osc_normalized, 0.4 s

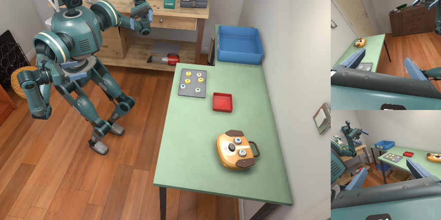R 322 -283 1154, 45 88 -16, 89 -43 12, 110. L 343 190 1161, 51 -78 -35, -83 -35 -43, 110. Base. Camera 1046 -796 1780, -32 58 -75, 87 49 0

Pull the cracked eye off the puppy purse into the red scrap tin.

[0.000, 0.000, 0.000, 0.000, 0.000, 0.000, -1.00, 0.000, 0.000, 0.000, 0.000, 0.000, 0.000, -1.00, 0.252, -0.259, 0.048]
